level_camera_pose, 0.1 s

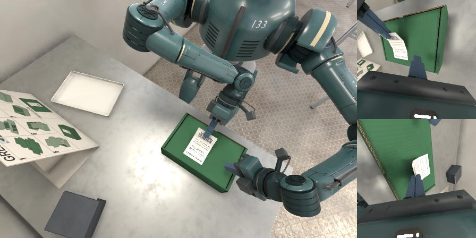R 137 540 208, -34 78 -53, -41 -62 -66, 0. L 195 527 91, -33 85 40, 55 52 -65, 0. Base. Camera 670, 6 90 43, 100 -6 0
R534635302466578447459438434000 L549632273467585540555552435000 B500500500

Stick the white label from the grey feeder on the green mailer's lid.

R535639303465577446460436435000 L545633275467586540555552435000
